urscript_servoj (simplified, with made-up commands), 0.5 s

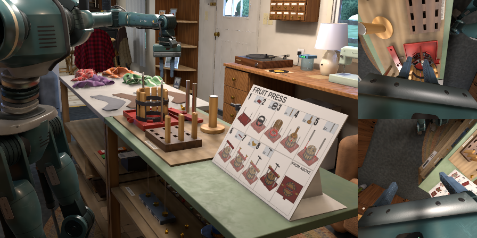R joints -23 135 52 99 -46 99 -138, 381 -250 520, 0 0 -100, 0 100 0, 110. L joints 105 86 -106 113 -90 89 -43, 366 422 249, 0 1 -100, -94 -35 -1, 30. Torso joints 484. Base. Camera 797 -1127 519, -23 93 -28, 97 24 1
right: servoj([-0.4051, 2.3646, 0.8999, 1.7247, -0.8013, 1.7277, -2.4108])
right: rq_move(0)
left: servoj([1.8254, 1.5058, -1.8444, 1.9770, -1.5744, 1.5492, -0.7446])
left: rq_move(186)
set_torso([0.484])
set_base([0.000, 0.000, 0.0000])

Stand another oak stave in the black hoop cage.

right: servoj([-0.4070, 2.3622, 0.9029, 1.7261, -0.8030, 1.7284, -2.4091])
left: servoj([1.8347, 1.1515, -1.9659, 2.0119, -1.5380, 1.3842, -0.2201])
set_base([0.000, 0.000, 0.0001])
